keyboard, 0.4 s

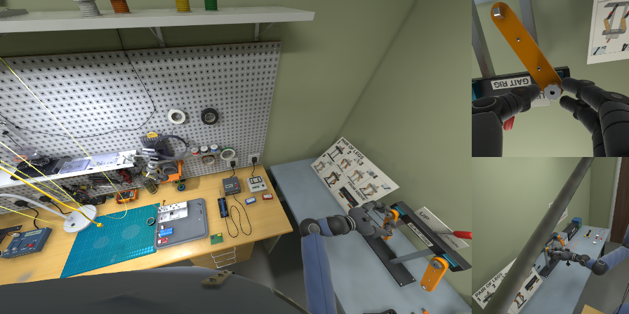R 660 683 286, 98 5 17, -16 -20 97, 29, tips 0 -27 177, 15 25 178, -15 26 178. Base. Camera 959, 0 73 69, 100 0 0

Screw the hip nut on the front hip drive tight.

> r1 k39 q2 l7
